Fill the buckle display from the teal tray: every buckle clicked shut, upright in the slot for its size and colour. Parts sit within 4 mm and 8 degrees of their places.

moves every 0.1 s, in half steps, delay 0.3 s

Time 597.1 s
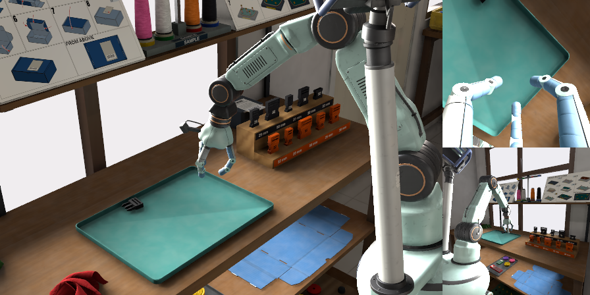C527 R486699596480598505555507583055t500465646i531517647m469518646e563588563

R385522460469516504500
R393522466471514504500
R404524475474514504500
R429524486477512504500
R456522496480510502500
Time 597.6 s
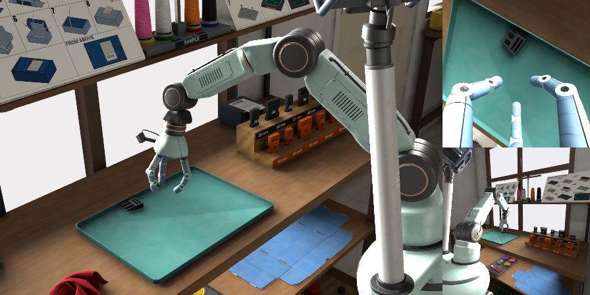C527 R459703582479596481567528568055t500465646i531517647m469518646e542607567

R480514502487506501500
R493506504
R498502504
hold
hold
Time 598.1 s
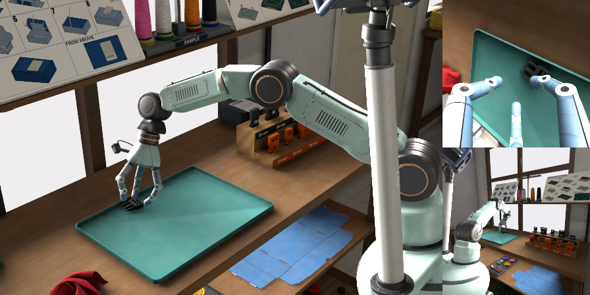C527 R439709575476589462574542553055t500465646i531517647m469518646e531625570

hold
R501508502
R503514503502502499500
R503514503
R502508499
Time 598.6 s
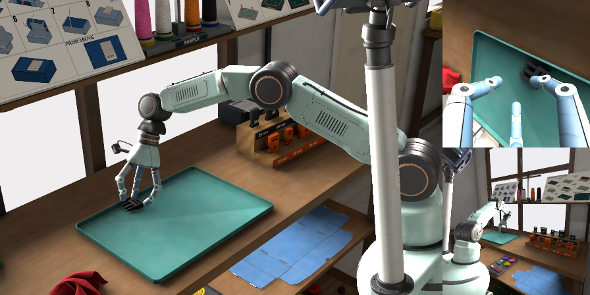C527 R439709576476589462574543553055t500465646i531517647m469518646e531626570

R503506497
R505504496i500502500
R508504491
R512502487
R514502485i501504501
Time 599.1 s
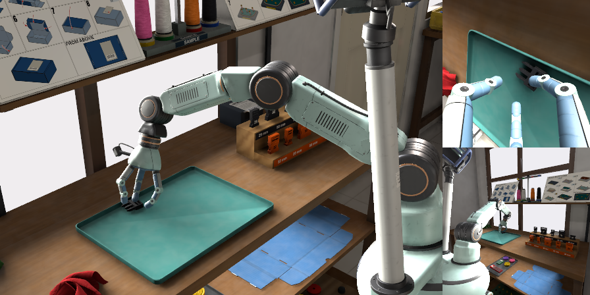C527 R439711576476590463574542552054t500465646i530516646m469518646e531626570

R515500487i502504501
R509490492498500501500
R501480502500500503500i502504501
R493482519504500510500i501501500
R487494533507500520500i500499500
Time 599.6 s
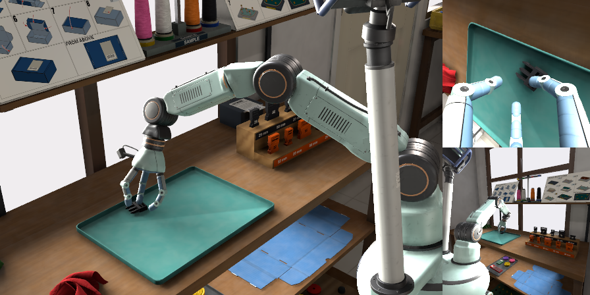C527 R443711573476590463574542552055t500465646i530517646m469518646e533621569

R490508531507502523500
R494514521506502522500
R498510510i499499500
hold
R500500500501500502500
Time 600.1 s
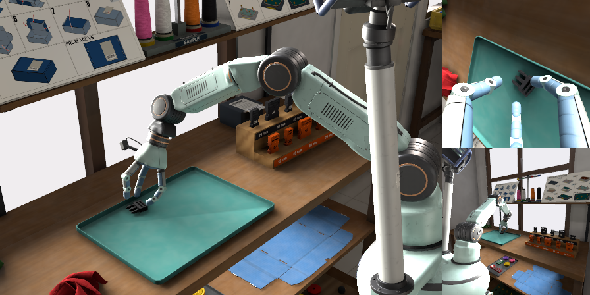C527 R440709579463587467568550553056t500465646i531519647m469518646e536617570

hold
hold
R499514498499502498500
R499526498499504498500
R499526498
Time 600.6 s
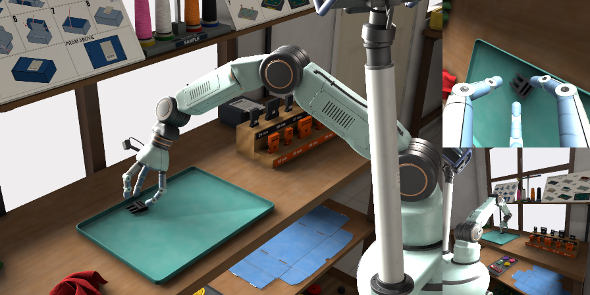C527 R440710580459585468566552554055t500465646i530518647m469518646e537616571

R500518500
R500512500
hold
hold
Rt500505501i496499501m505499501
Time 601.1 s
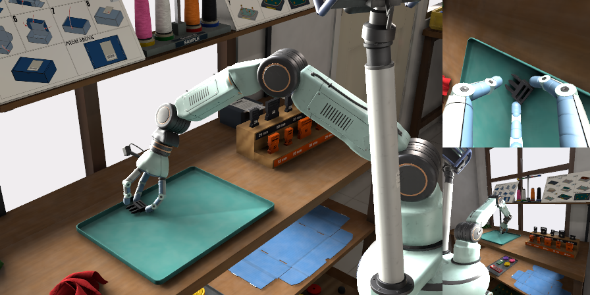C527 R440715580459585468567552553054t500465646i530517646m469517646e536618571

Rt500510501m509496501
Rt500505500i496499500
Rt500505500i498500500m501500500
Rt500503499i495498499m504499498
Rt500506497i491496497m508497496
Rt500507497i488495496m511495496
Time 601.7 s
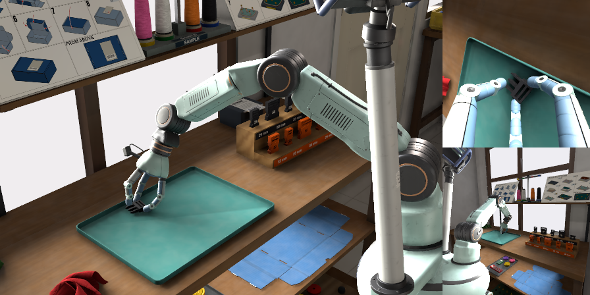C527 R440715580459586468567552553043t500472647i527514647m474514647e536618571

Ri488496496
hold
R500500500
hold
hold
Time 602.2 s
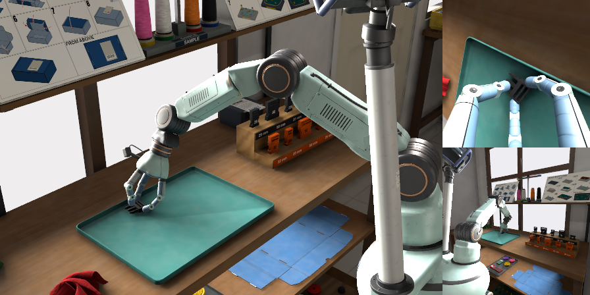C527 R440716579459586468567552553035t500480644i526511646m474510646e535619571

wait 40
R500486500
R505472503503500500500
R527458522511494506500
R551452540522486513500
R576456556533476516500
R591464564543470518500
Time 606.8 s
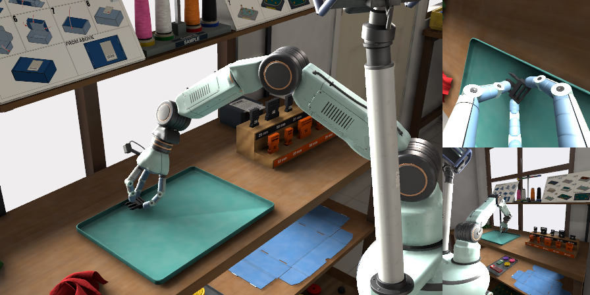C527 R441712580459586470567551554034t500480644i526511646m474510646e537617571

R596468567547470517500
R599470567549470516500
R600472569547470512500
R601474566545472509500
R601474566543476507500
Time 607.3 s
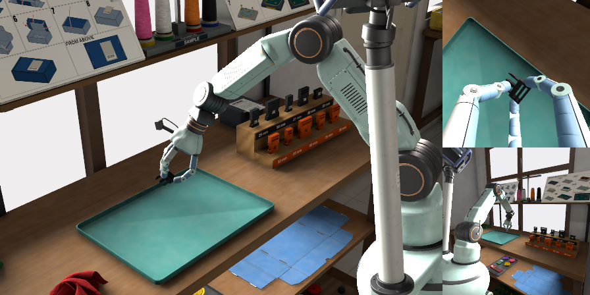C527 R463701598449585490543535583034t500480644i526511646m474510646e554597570

R599474564541478504500
R601476566540478503500
R599478564538480501500
R599478567537480500500
R599478567538480498500
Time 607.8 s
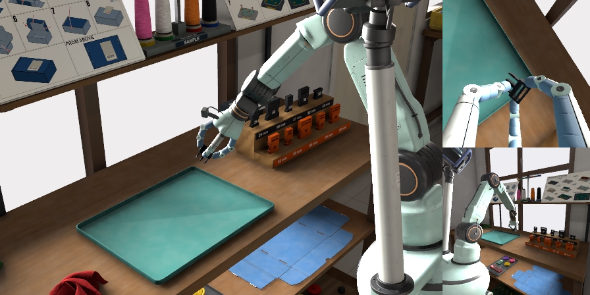C527 R491693617442581511519500598034t500480644i526511646m474510646e573584567

R599480567540482497500
R598480566541482496500
R599480567543482494500
R599480570546480492500
R597482571550480488500
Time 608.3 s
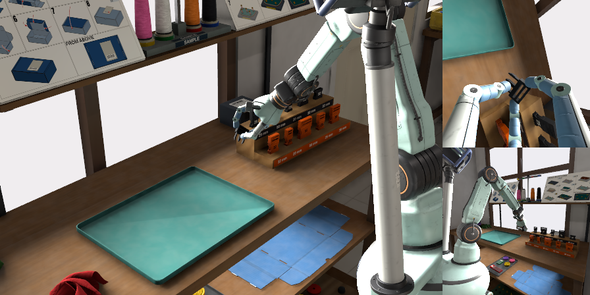C527 R518687636439574528502465594034t500480644i526511646m474510646e584579564

R595482571553482488500
R594482574556482485500
R594484577556484482500
R590486578551486482500
R590486581545490482500
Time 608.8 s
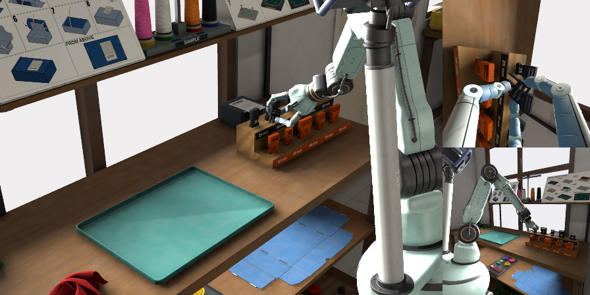C527 R545682656438561548482429568034t500481644i526511646m474510646e591578567

R588486585529494488500
R584486589513498494500
R578490594
R574492600
R564496603
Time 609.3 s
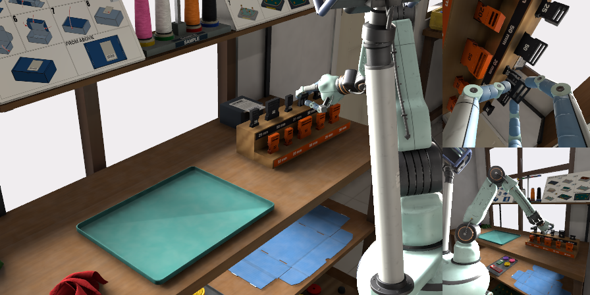C527 R570677679439549562466413535034t500481644i526511646m474510646e597583579

R553502605
R535508600
R517510589
R500512564
R492510534
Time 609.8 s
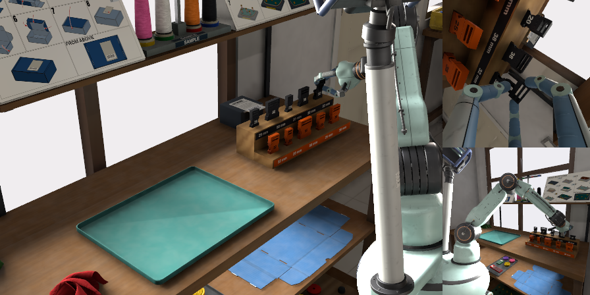C527 R587676707439549563465413534034t500481644i526511646m474510646e607595597

R492506515
hold
hold
hold
hold
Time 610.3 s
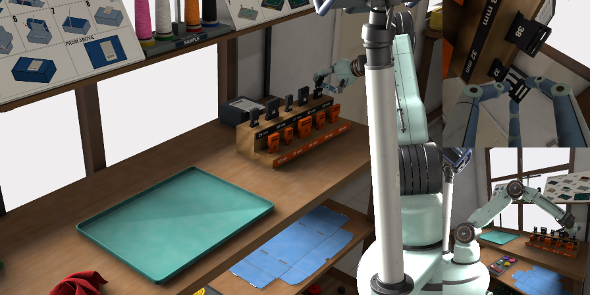C527 R587679719439549563465413534034t500481644i526511646m474510646e609605606

R498504501501500502500
R498508501
R498510501503502500500
R500510500
R499512498500500500500
R500512500
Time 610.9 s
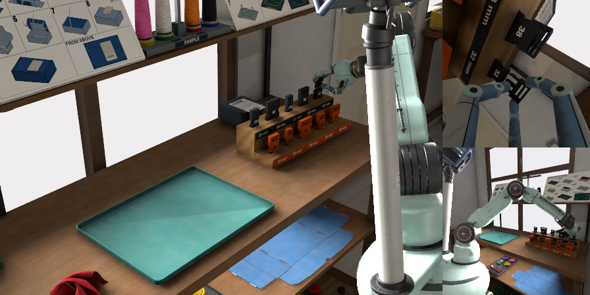C527 R587680719439548563466412534034t500481644i526511646m474510646e609605607

R500510500
R500510500
R500512500499500498500
R500512500
R500512500499500498500
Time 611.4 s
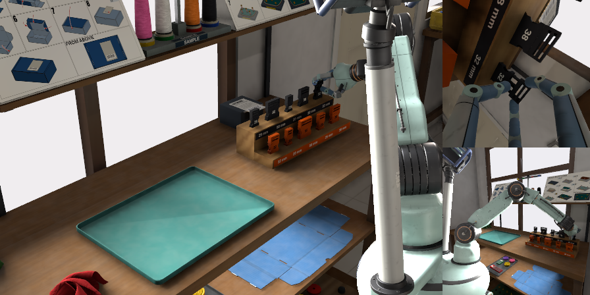C527 R587682719440547564466412533034t500481644i526511646m474510646e609606607

R500510500
R500510500499500498500
R500508500
R500500500
R498494501
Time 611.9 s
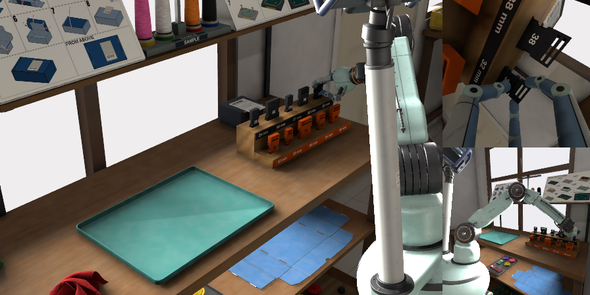C527 R587686719440549564465413534034t500481644i526511646m474510646e609607608

R498494501
hold
hold
R500502500
R500504500t500499500
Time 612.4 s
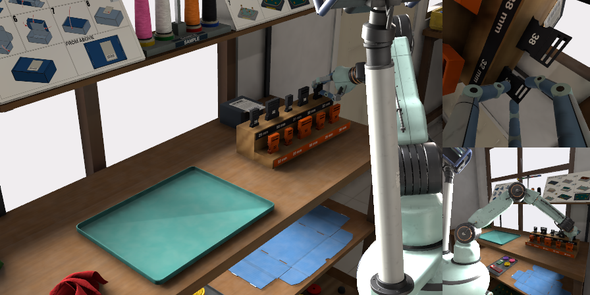C527 R587686720440549563465413534034t500481644i526511646m474510646e609607608

R500504500t500496501i493500498m507500498
Rt500490502i499503500m500504500
Rt500487503i504506501m496506501
Rt500489502i504506501m496506501
Rt500494501i504505501m497506501
Ri502502500m498503500
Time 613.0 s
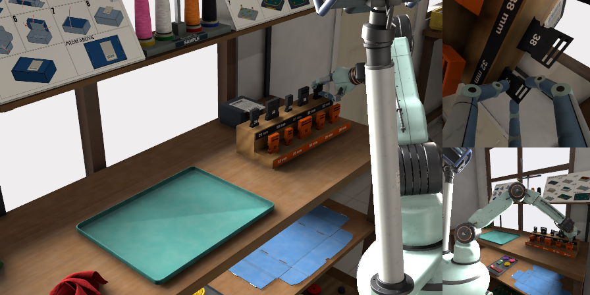C527 R587686720440549563464413534038t500476645i526512646m474511646e609608609

Rm500501500
R500498500
R500488500
R502470499
R505444496
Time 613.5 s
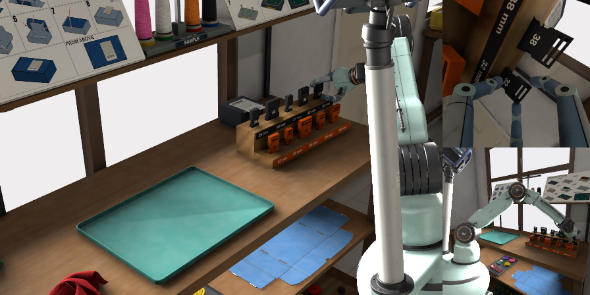C527 R587686720440549563465413534054t500465647i530518647m470518647e609608609

R508422491t500494500i505503500m495502500
R515412481t500482500i515508500m484508500
R524412473t500473500i523513500m476513500
R530420468
R530436468
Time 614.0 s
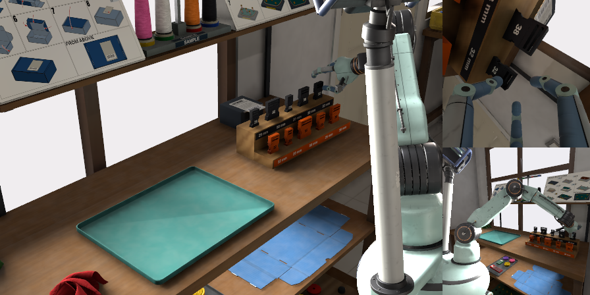C527 R588675719440549564465413534056t500464647i531518647m469518647e609602604

R524470476
R512502487
R505510496
hold
hold
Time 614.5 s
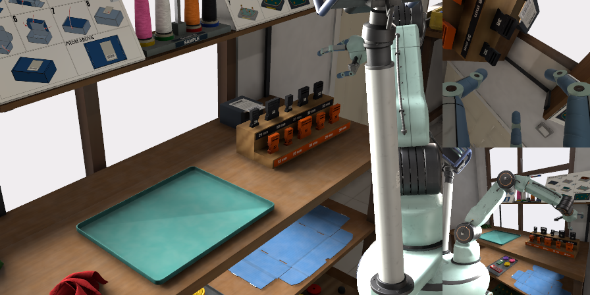C527 R595657711441549564465413534109t500437647i554531647m446531647e610592594

hold
hold
hold
hold
hold
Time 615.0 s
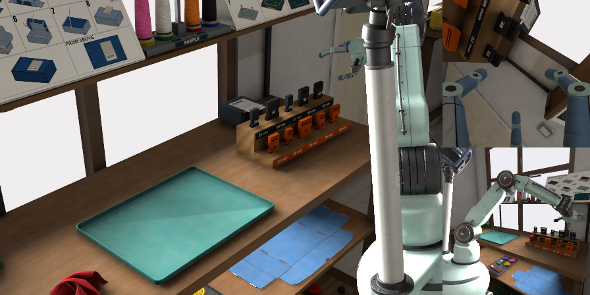C527 R596658710440549564465413534109t500437647i554531647m446531647e610592594

hold
hold
hold
hold
hold
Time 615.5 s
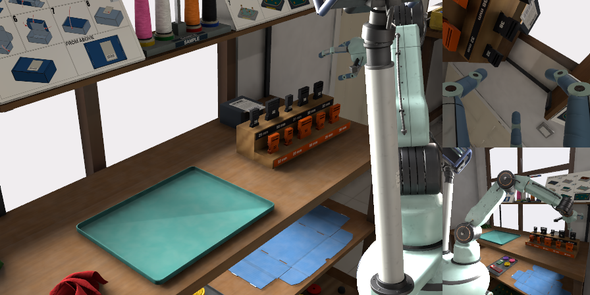C527 R596658710440549564465413534109t500437647i554531647m446531647e610592594

done
